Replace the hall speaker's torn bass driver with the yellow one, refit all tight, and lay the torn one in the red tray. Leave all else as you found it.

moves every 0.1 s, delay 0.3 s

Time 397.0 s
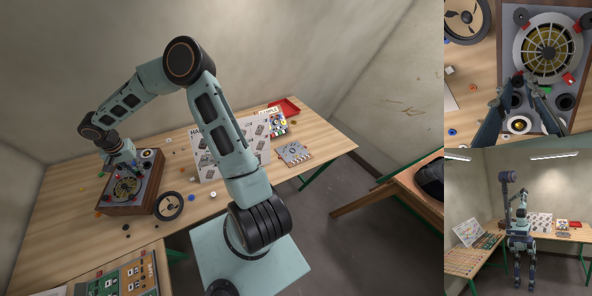C551 R410644331500600500403500475023e488534337 E476552

R500500500501553501500
R499500500501554501500e494490486
R499500500501554501500
R499500500500554501500
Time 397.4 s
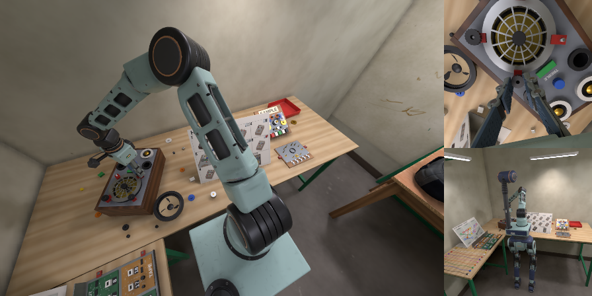C551 R410645331500600500410500543023e485529330 E476552

R499500500500554501500
R499500501501553500500
R499499501501554500500
R499499501501553501500
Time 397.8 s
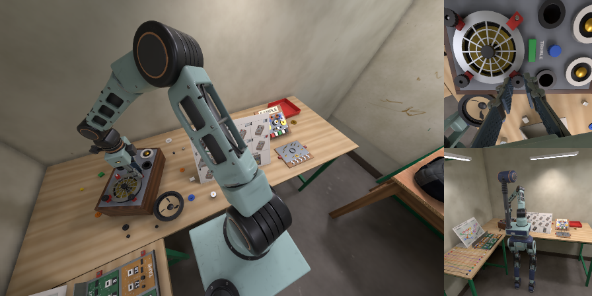C551 R411645331500600500480500598023e482525324 E476552

R499499501501554501500
R499499501500554500500
R498499501500554500500
R499499501501554501500
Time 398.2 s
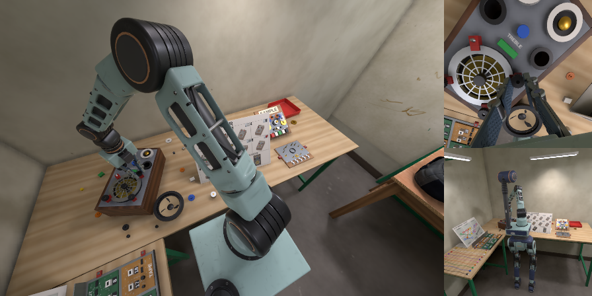C551 R411645331500600500557500582023e479522316 E476552

R499499501501553501500
R499499501500554501500e493498488
R499499501500554501500
R499499501500554501500
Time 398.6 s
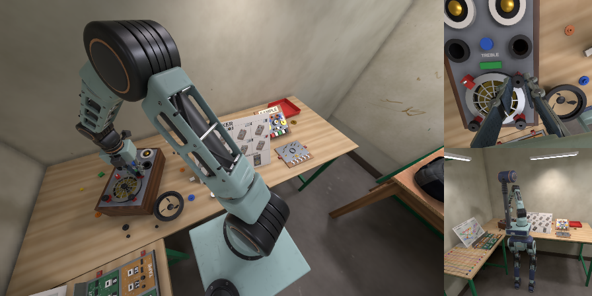C551 R411645331500600500599500515023e475520309 E476552

R499499501501554500500
R499499501501554500500
R499499502500554501500
R499499502500553501500
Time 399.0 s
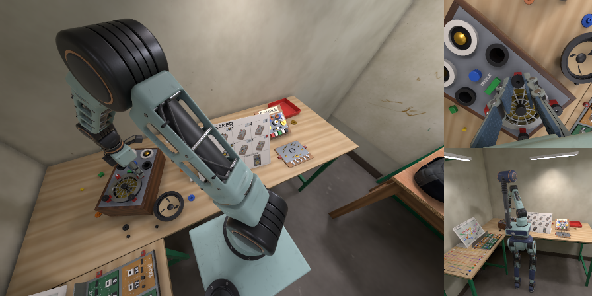C551 R410645331500600500578500438023e472519303 E476552

R499499501501553500500
R499498501501550500500
R499498501500531500500
hold
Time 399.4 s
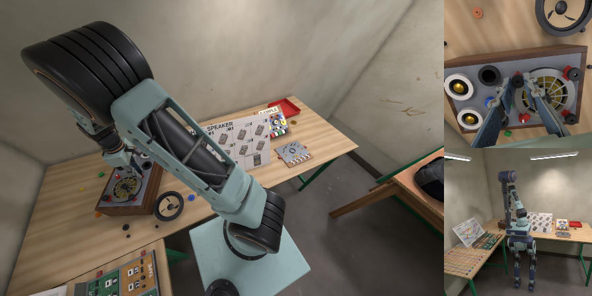C551 R410645331500600500509500400023e468519297 E476552

R499498501501501500500
hold
hold
R499498501500500500510
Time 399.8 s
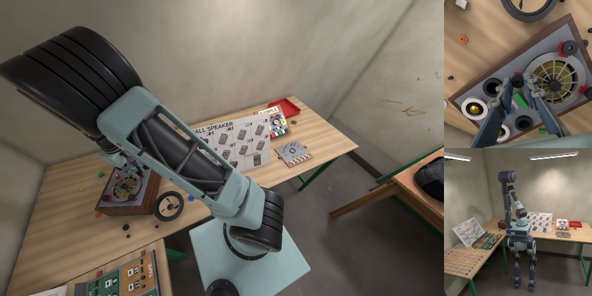C551 R410645331500600500471500404023e466520292 E476552

hold
hold
hold
R500501499500496500500
R500501500500477500500e505499509
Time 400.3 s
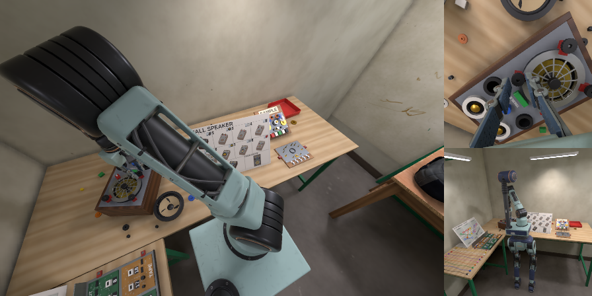C551 R410645332500600500470500404033e466520292 E476552

R501501500501457500500
R501500501500448500500
R500499500500446500500
R500500500500446500500
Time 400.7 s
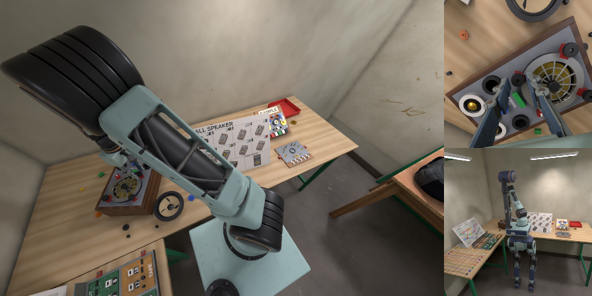C551 R410645332500600500485500401033e467520294 E476552

R500500500500446500500
R500500500500446500500
R500500500500447500500
R501501500500446499500e509502518
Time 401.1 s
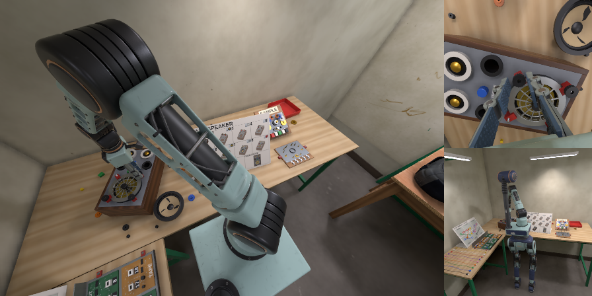C551 R410645332500600500552500414033e470519300 E476552

R500501500500447499500
R500500500500446500500
R500500499500446500500
R501500500500446500500
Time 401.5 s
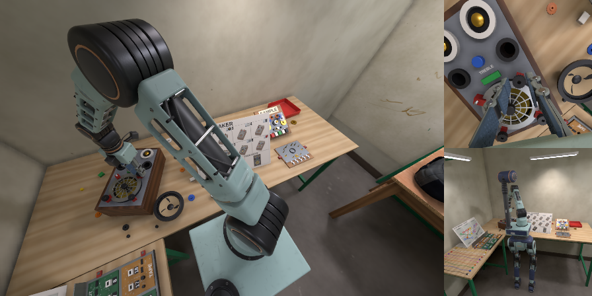C551 R410645332500600500598500479033e474520307 E476552

R500500500500446500500
R500500500500447500500
R500500500500446499500
R500501500500446499500
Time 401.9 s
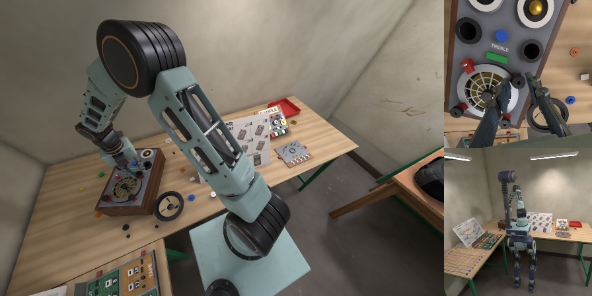C551 R410645332500600500576500565033e477521313 E476552

R500501500500446500500e509509519
R500500500500446500500
R501500500500447500500
R500500499500446500500
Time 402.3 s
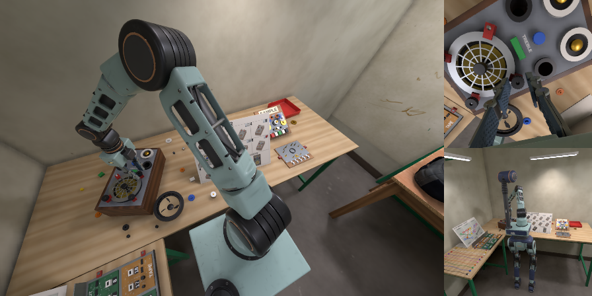C551 R410645332500600500506500600033e480523320 E476552

R500501499500447499500
R500500500500446499500
R500500500500446500500
R500500500500447500500e508513517
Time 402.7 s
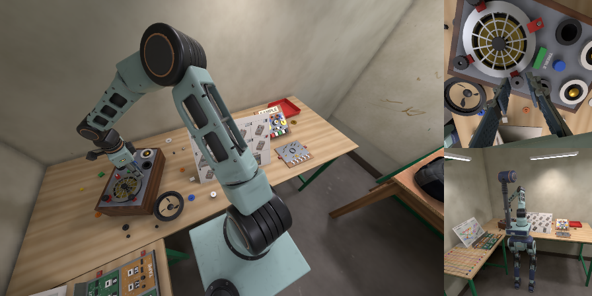C551 R410645331500600500431499572033e484527327 E476552

R501501500500445500500
R500501500499446500500
R500500500500446500500
R500500500500447500500
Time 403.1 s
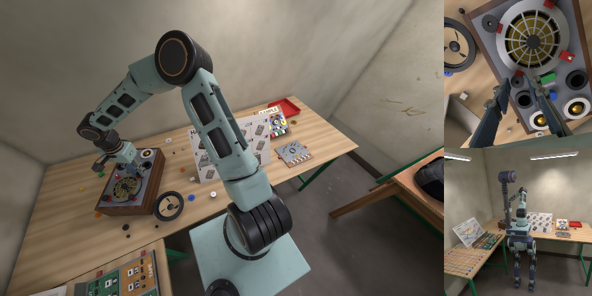C551 R410645331500600501400500500033e487532334 E476552

R500501500500447500500
R500501499500446500500e505516513
R500500499500450500500
R500500500500469500500
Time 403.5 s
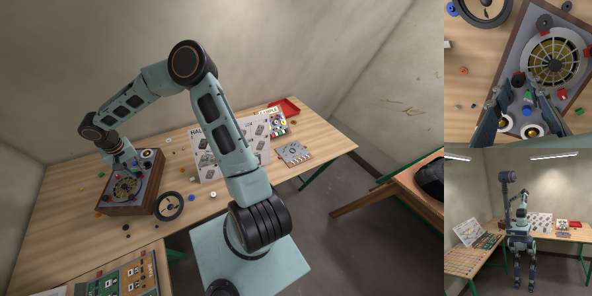C551 R410645331500600500432500427033e490538340 E476552

R500500500500489500500
hold
hold
R500500500500500500480
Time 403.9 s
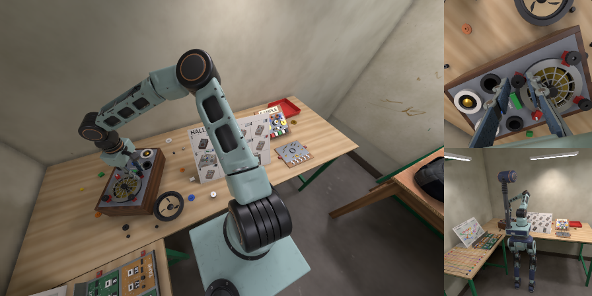C551 R410645331500600500492500400033e491543344 E476552

hold
hold
hold
hold
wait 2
